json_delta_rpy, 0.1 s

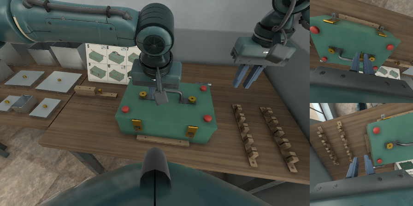R 418 -250 1021, 0 0 -100, 14 99 0, 19. L 404 -7 988, 26 -3 -97, 14 99 1, 11. Base. Head 0 48. Camera 108 0 1280, 67 0 -74, 0 -100 0

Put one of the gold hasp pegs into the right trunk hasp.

{"left": {"position": {"x": -17.0, "y": -21.3, "z": 2.4}, "rotation": {"roll": 0.2, "pitch": -0.2, "yaw": 0.1}, "grip": 0.00}}
